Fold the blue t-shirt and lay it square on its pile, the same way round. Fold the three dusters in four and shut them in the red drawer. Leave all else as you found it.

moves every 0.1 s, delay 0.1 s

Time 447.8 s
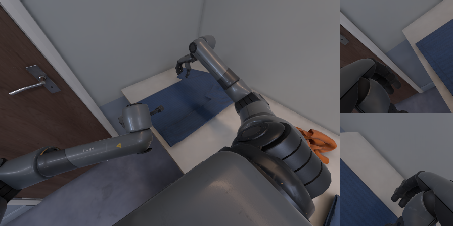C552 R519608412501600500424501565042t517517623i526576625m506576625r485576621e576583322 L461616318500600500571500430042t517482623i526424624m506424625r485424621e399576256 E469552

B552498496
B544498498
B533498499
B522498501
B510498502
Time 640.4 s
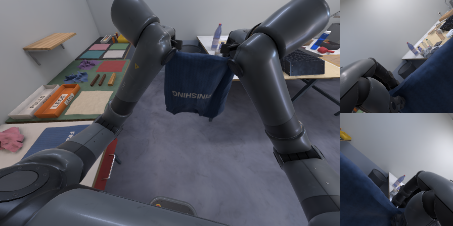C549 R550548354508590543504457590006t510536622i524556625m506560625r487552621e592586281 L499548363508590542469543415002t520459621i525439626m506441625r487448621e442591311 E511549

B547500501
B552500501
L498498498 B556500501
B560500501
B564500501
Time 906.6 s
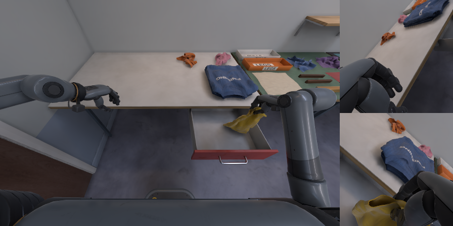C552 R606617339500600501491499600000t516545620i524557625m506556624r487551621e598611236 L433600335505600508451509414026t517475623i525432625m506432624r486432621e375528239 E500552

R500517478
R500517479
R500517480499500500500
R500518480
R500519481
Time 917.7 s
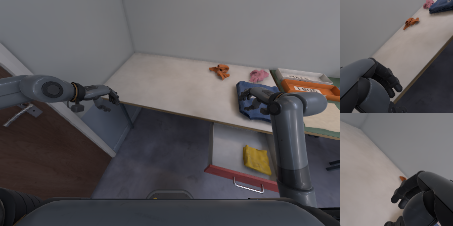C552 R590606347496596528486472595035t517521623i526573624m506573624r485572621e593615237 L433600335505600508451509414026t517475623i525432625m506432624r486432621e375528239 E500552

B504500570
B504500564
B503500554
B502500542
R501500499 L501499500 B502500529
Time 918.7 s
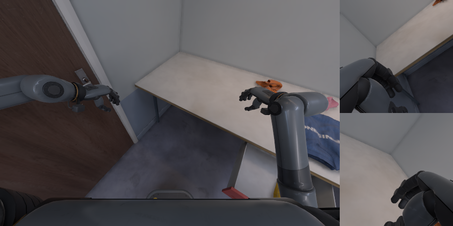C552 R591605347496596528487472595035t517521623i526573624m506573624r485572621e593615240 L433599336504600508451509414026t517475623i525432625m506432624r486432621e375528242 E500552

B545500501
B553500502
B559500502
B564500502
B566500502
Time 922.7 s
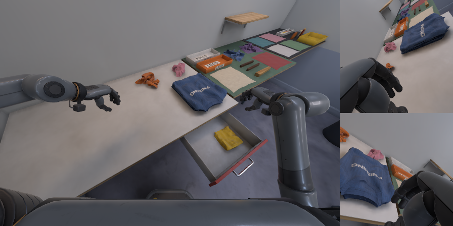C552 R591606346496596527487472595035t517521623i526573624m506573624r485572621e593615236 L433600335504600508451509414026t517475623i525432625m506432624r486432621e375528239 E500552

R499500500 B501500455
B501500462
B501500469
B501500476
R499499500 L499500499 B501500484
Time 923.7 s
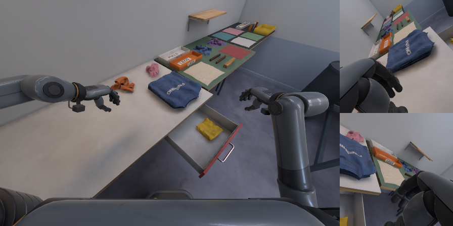C552 R591605347496596528487472595035t517521623i526573624m506573624r485572621e593615237 L433600335504600508451509414026t517475623i525432625m506432624r486432621e376528239 E500552

hold
E508494
E529480
E554464
E567455
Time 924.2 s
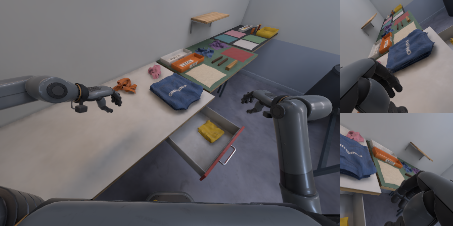C551 R595606343497596528490472596035t517521623i526573624m506573624r485572621e593615233 L437600337505600508448509415026t517475623i525432625m506432624r486432621e376528243 E502550

E558461
hold
hold
hold
hold
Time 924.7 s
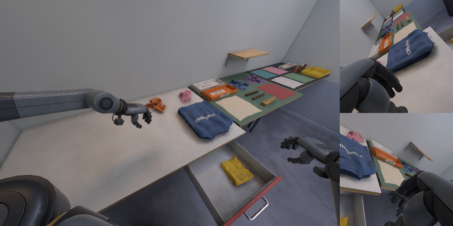C541 R621610313504596527515472595035t517521623i526573624m506573624r485572621e591619207 L466604348507600506428509432026t517475623i525432625m506432624r486432621e383532273 E517540

hold
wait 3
L503499501501501500500
L508497504502503499500
L513496507503505498500
L519495510504507497500
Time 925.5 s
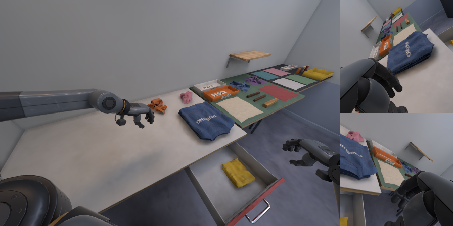C540 R621610312504596527516472595035t517521623i526573624m506573624r485572621e591619207 L469603349508599508425511434026t517475623i525432625m506432624r486432621e384532275 E517540

L525493513505509495500
L530491516506510494500
L534489519508510493500e509511526
L539487521510509491500e509518527
L541488524510507488500e511522528
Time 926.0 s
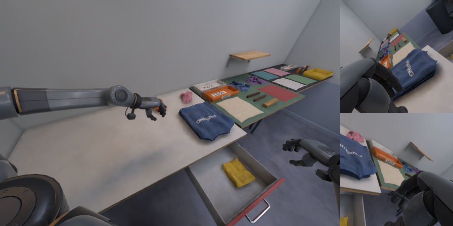C540 R621610312504596527516472595035t517521623i526573624m506573624r485572621e590619206 L488598359522596518417528452026t517475623i525432625m506432624r486432621e389537289 E517540

L541486529511505487500
L538487534511502486500
L533489538510498485500e514539524
L523494543509493485500e515546521
L511500548507488487500
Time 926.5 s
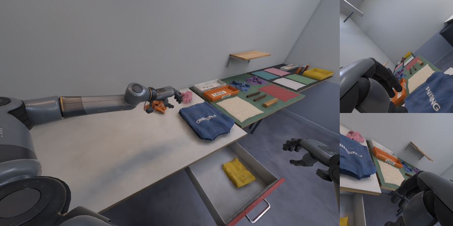C540 R621609312504596527516472595035t517521623i526573624m506573624r485572621e591619206 L507591376544584532425554462026t517475623i525432625m506432625r485432621e395549301 E517540

L496507552505484490500
L483511553503483494500e514547503
L473513551502483497500e513543499
L465520549501483501500e513539498
L461523544499484503500e512532497
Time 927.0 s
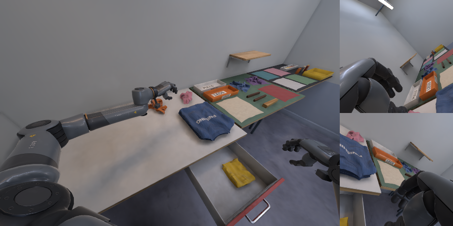C540 R621610312504596527516472595035t517521623i526573624m506573624r485572621e590619207 L499597407541575551446566447026t517475623i525432625m506432625r485432621e405577305 E517540

L461525536497487505500e512528497
L462530528495489505500e512526496
L465535520494492505500e511524495
L468537513493494505500e510521495
L473539507492497504500e510519494
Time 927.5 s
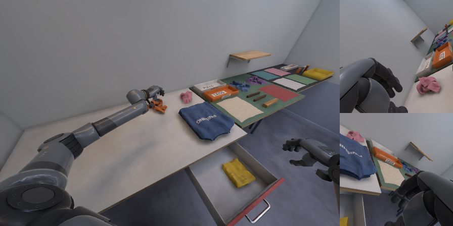C540 R621610312504596527516472595035t517521623i526573624m506573624r485572621e591619206 L481612420527582551452557433026t517475623i525432625m506432625r485432621e409587304 E517540

L478538503492499503500e509517494
L482535499493500502500e508516495
L486531496494500502500e507514495
L489527495494501501500e506511495
L492522495495501500500e505508496
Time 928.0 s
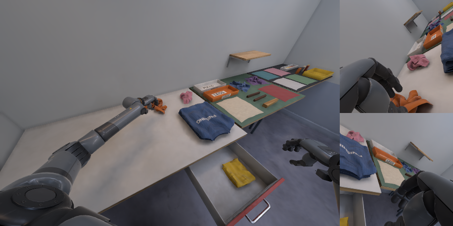C540 R621610312504596527516472595035t517521623i526573624m506573624r485572621e591619206 L470631420523589540451546426026t517475623i525432625m506432625r485432621e414596301 E517540

L495517496497501500500e503506497
L497510497498501500500e502504498
L499505498
L500501499
hold
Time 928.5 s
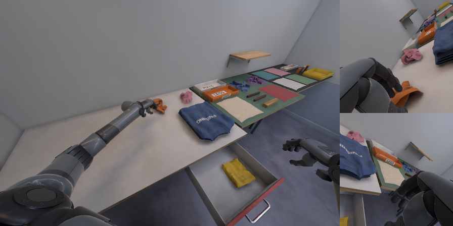C540 R621610312504596527516472595035t517521623i526573624m506573624r485572621e591619206 L468638418523591535450542424026t517475623i525432625m506432625r485432621e415599299 E517540

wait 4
L501499500
hold
hold
hold
R500501500 L500501500
R500507500e500507500 L500507500e500507500
R500516500e500516500 L500516500e500516500
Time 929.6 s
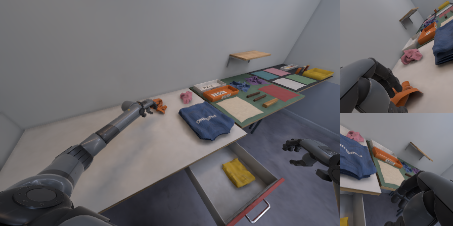C540 R621610312504596527515472595035t517521623i526573624m506573624r485572621e591619206 L468638418523591535450542424026t517475623i525432625m506432625r485432621e415599299 E517540

R500523500e499522499 L500523500e501522500
R500525500e498522499 L500525501e501522500
R500524500e498521499 L500524500e501521500
R500520500e500520500 L500520500e500520500
R500513500e503518502 L499513500e498518500
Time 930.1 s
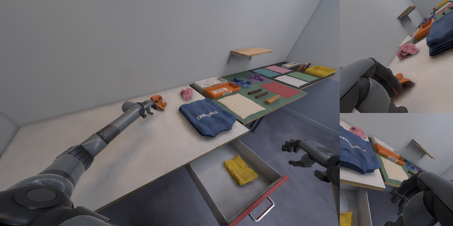C540 R621611312504596527515472595035t517521623i526573624m506573624r485572621e590619206 L469639418523591535450542424026t517475623i525432625m506432625r485432621e416599299 E517540

Le498509500
hold
hold
hold
hold
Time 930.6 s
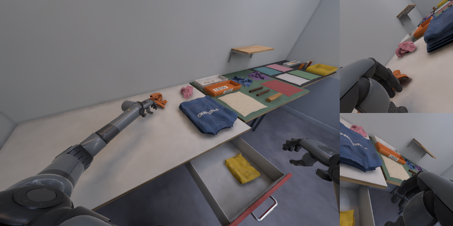C540 R621610312504596527516472595035t517521623i526573624m506573624r485572621e591619207 L468638418523591535450542424026t517475623i525432625m506432625r485432621e415599300 E517540

L503497502502500499500t500505500i500495500m500495500r500495500
L506493505504500498500t500510500i501490500m500489500r499490500
L508493508504499497500t500515500i501485500m500485500r499487501
L509495510504499497500t500514500i501486500m500486500r499486500
L510497511505499497500
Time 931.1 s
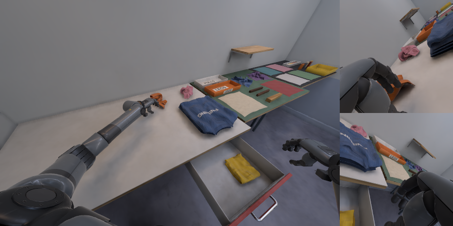C540 R621610312504596527516472595035t517521623i526573624m506573624r485572621e591619207 L471635421526588540452548426051t517487623i527419625m506419625r484420621e417599300 E517540

L511500512504499497500
L513502515503499498500
L515503518
L516504520501499499500
L516505520501499499500
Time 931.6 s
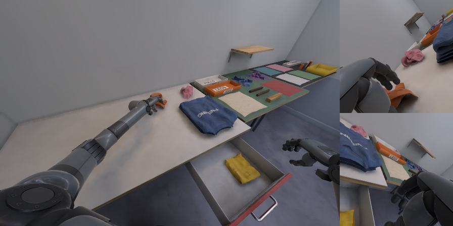C540 R621610312504596527516472595035t517521623i526573624m506573624r485572621e591619207 L478636429528585545455553428064t517493623i527413625m506413625r484413621e425598306 E517540

L514503519
L511501517
L510500515
L509500513
L506499508
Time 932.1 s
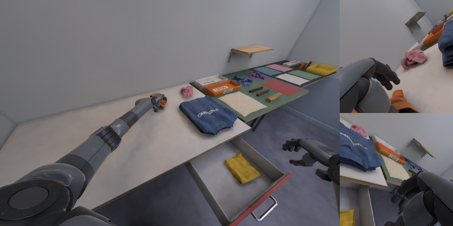C540 R621610312504596527516472595035t517521623i526573624m506573624r485572621e591619206 L484637439528584546456554428064t517493623i527413625m506413625r484413621e439590315 E517540

hold
hold
hold
hold
hold
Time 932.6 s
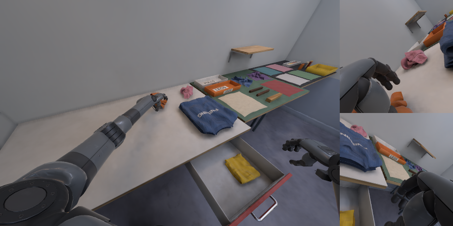C540 R621610312504596527516472595035t517521623i526573624m506573624r485572621e591619207 L485636440528584546456554428064t517493623i527413625m506413625r484413621e443587317 E517540

hold
hold
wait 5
L500501500t500495500i500502500m500503500r500503500
L500502501t500493500i500504500m500505500r500505500
L501503501i500504500m500505500r500505500
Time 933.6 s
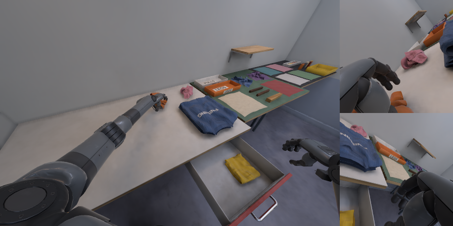C540 R621610312504596527516472595035t517521623i526573624m506573624r485572621e591619207 L485637440528584546456554428060t517491623i527414625m506415625r484414621e443587317 E517540

L502503500t500493500i499506500m500507500r501507500
Lt500489500i499510500m500511500r501511500
L500501500499500500500t500490500i499512500m500512500r501512500
L499501499t500501500i500502500m500501500r500505500
L499501499499500501500t501492499i500505499m500503499r500505500
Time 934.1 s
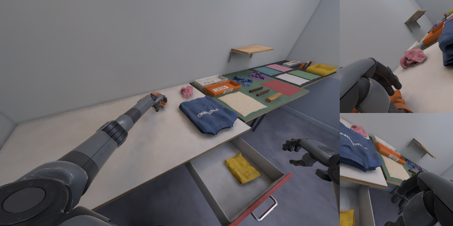C540 R621610312504596527516472595035t517521623i526573624m506573624r485572621e591619207 L485638441528584546456554428034t517478623i526427625m506429625r485429621e445586318 E517540

L499502499498500501500t500501500i500504500m500503500r500502500
L499501499498501501500t500497500i500505500m500505500r500505500
L499501498t500498500i500504500m500504500r500505500
L499500498499500501500i499505500m500505500
L498501498498499501500t500497500i500505500m500505500r500505500
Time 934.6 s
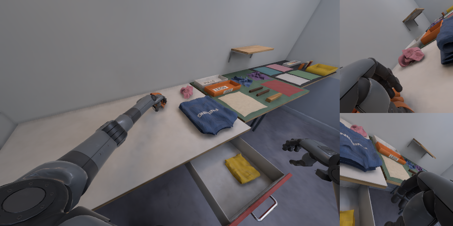C540 R621610312504596527516472595035t517521623i526573624m506573624r485572621e590619206 L485639440527586543455551427026t517475623i525432625m506433624r486435621e445586318 E517540

L499501498498500501500t500497500i500505500m500505500r500505500
L499502498499500501500t500497500i499505500m500505500r500505500
L498501498499500501500t500496500i499505500m500505500r500505500
L498501498498500501500t500496500i499506500m500505500r500505500
L498500498t500496500i499506500m500505500r500505500
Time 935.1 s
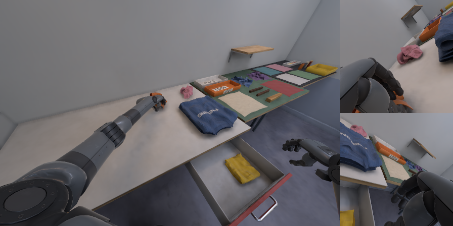C540 R621610312504596527516472595035t517521623i526573624m506573624r485572621e591619206 L484639439525588541454548425013t517471623i525440625m506441625r486442621e443587317 E517540

Lt500496500i499506500m500505500r500505500
Lt500496500i499506500m500505500r500505500
Lt500496500i499506499m500505500r500505500
Lt500496500i499506498m500505500r500505500
Lt500496500m500505500
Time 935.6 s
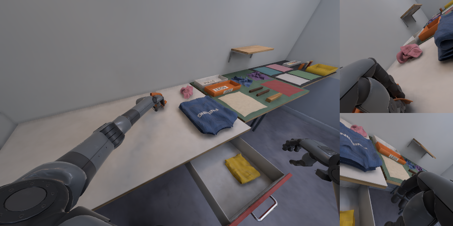C540 R621610312504596527516472595035t517521623i526573624m506573624r485572621e591619206 L484640438525588540454547425000t517465623i524450625m506449625r487449621e442588317 E517540

Lt500495500
Lt500494500
Lt501491497i500504499m500504498
Lt502476491i499513495m500508496
Lt505464482i498521490m500512493
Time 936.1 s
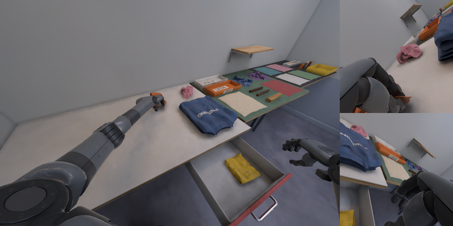C540 R621610312504596527516472595035t517521623i526573624m506573624r485572621e591619206 L484640438525588540454547425000t517463624i524450625m506452625r487452621e442588317 E517540

Lt505461479i498523488m500513492
hold
L499494498
L498485496499500499500m500512493
L496477493498500498500
L495472491498500497500
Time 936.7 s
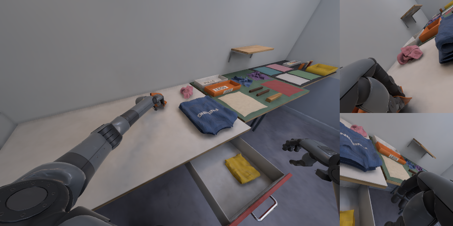C540 R621610312504596527516472595035t517521623i526573624m506573624r485572621e590619206 L483637437526588539454547425000t517460623i524450625m506452625r487452621e439589316 E517540

L496469488498500497500
L496466486498501496500
L496462483497501495500
L496460480496501495500e471493492
L496460478496501495500e472492492
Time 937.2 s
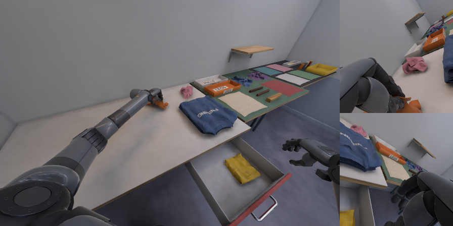C540 R621610312504596527516472595035t517521623i526573624m506573624r485572621e591619206 L482617429533588535457547423000t516460623i524450625m506452625r487452621e422589310 E517540

L496461477496502495500
L497463476496502495500
L498465475496501495500
L499468474495501495500
L499468473495501495500
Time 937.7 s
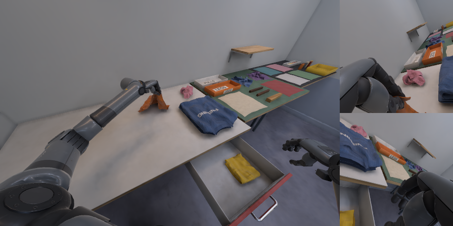C540 R621610312504596527516472595035t517521623i526573624m506573624r485572621e591619207 L481599418541587529460545420000t516460623i524450625m506452625r487452621e412586306 E517540

L499469471496501495500
L500471471496501495500
L501473471496501496500
L503475472495501495500
L504477473495501495500
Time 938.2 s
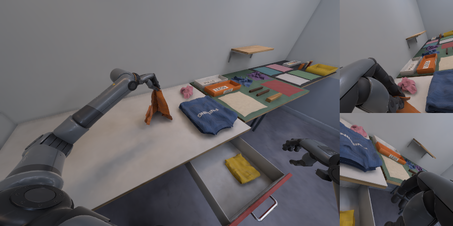C540 R621610312504596527515472595035t517521623i526573624m506573624r485572621e591619207 L481583402549585522463542417000t516459623i524450625m506452625r487452621e403583300 E517540

L505479474495501496500
L506480474496501496500
L506481474496500495500
L506482474495500495500
L505483475495501495500
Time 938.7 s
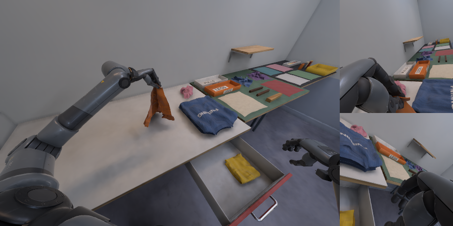C540 R621610312504596527516472595035t517521623i526573624m506573624r485572621e591619207 L484571387556581514466539414000t516459623i524450625m506452625r487452621e398582296 E517540

L505485476496501496500
L506487476496500496500
L505490481496500496500
L502495490
hold
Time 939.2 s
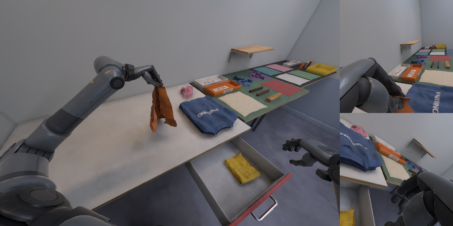C540 R621610312504596527516472595035t517521623i526573624m506573624r485572621e591619207 L487563374563577507469534411000t516459623i524450625m506452625r487452621e395581293 E517540

R500500500
hold
hold
hold
hold
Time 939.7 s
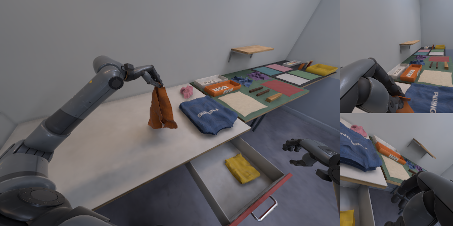C540 R621610312504596527516472595035t517521623i526573624m506573624r485572621e591619206 L487563374564577507469534411000t515459623i524450625m506452625r487452621e395581293 E517540

hold
hold
R500498500 L500497500e499495500
R500491500e500491500 L500491500e498489500
R500483500e500484500 L500483500t507466481e499482500
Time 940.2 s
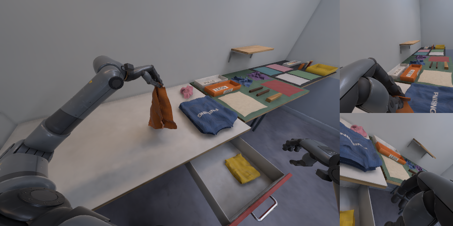C540 R621610312504596527516472595035t517521623i526573624m506573624r485572621e591618206 L487563374564577507469534411000t515459623i524450625m506452625r487452621e394580292 E517540

R500476499e501479501 L500477500e500478501
R500473499e502477502 L500473499e500476502
R500475500e502478501 L500475499e500477501
R500479500e500479500 L500479500e500479500
R500483500e498480499 L500483500e500481499
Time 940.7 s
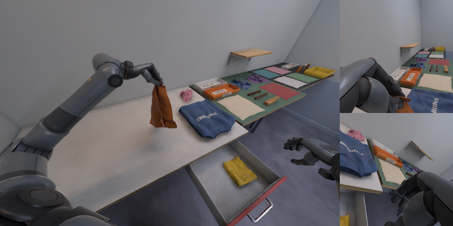C540 R621608312504596527516472595035t517521623i526573624m506573624r485572621e591619207 L487561374564577507469534411000t515459623i524450625m506452625r487452621e394580293 E517540

R500489500e497483497 L500489500e500485497
hold
hold
hold
hold
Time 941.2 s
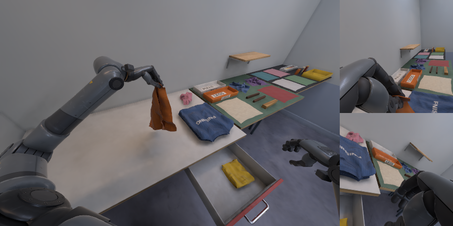C540 R621610312504596527516472595035t517521623i526573624m506573624r485572621e591619206 L488563374564577507469534411000t515458622i524450625m506452625r487452621e394581292 E517540

R500499500
hold
hold
L500499500
hold
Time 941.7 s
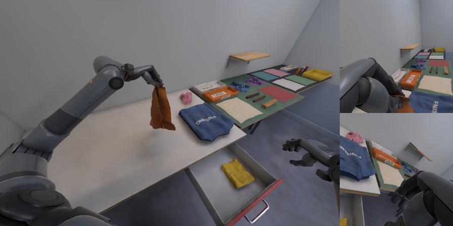C540 R621610312504596527516472595035t517521623i526573624m506573624r485572621e591619206 L487563374564577507469534411000t515458622i524450625m506451625r487452621e394581292 E517540

hold
hold
hold
hold
hold
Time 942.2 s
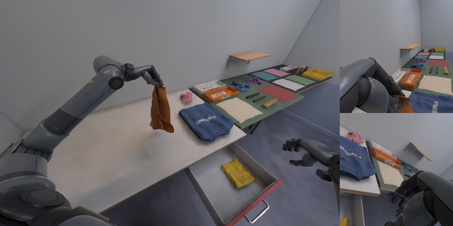C540 R621610312504596527516472595035t517521623i526573624m506573624r485572621e591619206 L487563374564577507469534411000t515458622i524450625m506451625r487452621e394581292 E517540

hold
hold
hold
hold
hold
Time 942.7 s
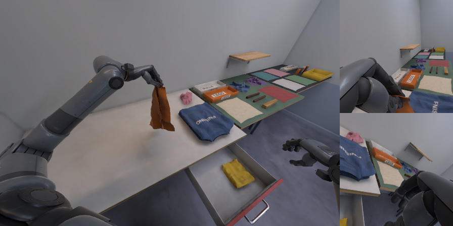C540 R621610312504596527516472595035t517521623i526573624m506573624r485572621e591619206 L487563374564577507469534411000t515458622i524450625m506451625r487452621e394581292 E517540

hold
hold
hold
hold
hold
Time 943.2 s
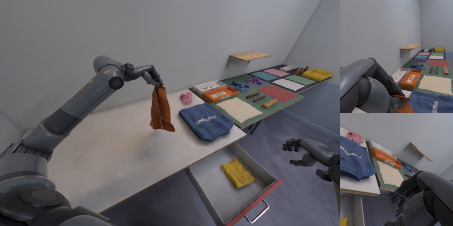C540 R621610312504596527516472595035t517521623i526573624m506573624r485572621e591619206 L487563374564577507469534411000t515458622i524450625m506451625r487452621e394581292 E517540

hold
hold
R486498507501500505500t499495500i500505500m500505500r500505500
R472497515501499509500t499492500i501507500m500508500r499508500
R465498518501499511500
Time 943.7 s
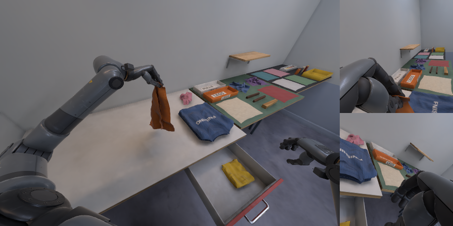C540 R617609314500596528517472595040t517519623i526575624m506575624r485575621e590619208 L487563374564577507469534411000t515458622i524450625m506451625r487452621e394581293 E517540

R465499517501500511500m500503500
R465499516501500511500
R465499515501499511500
R466500514501499512500
R466501513501499512500
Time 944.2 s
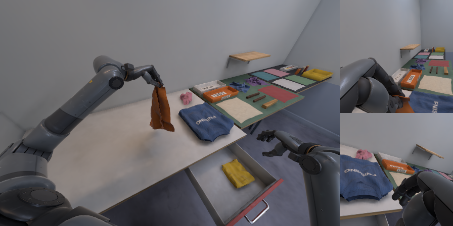C540 R598609323480593529521475594050t516514623i527579624m506580624r484580621e586622215 L487563374564577507469534411000t515458622i524450625m506451625r487452621e394581293 E517540

R465501513502501512500
R464501512502502512500
R463502510502503513500e473508506
R462503510502503513500e473508503
R462504509502503513500e484504496
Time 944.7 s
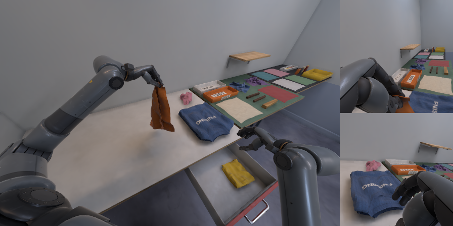C540 R577609330460585533530478593050t516514623i527579624m506580624r484580621e576626220 L487563374564577507469534411000t515458622i524450625m506451625r487452621e394581292 E517540

R462505509502503513500e490503493
R463506508502503513500e494502491
R464507508502503513500e492502492
R465506508502503513500e494501493
R466506508502503513500e498500493
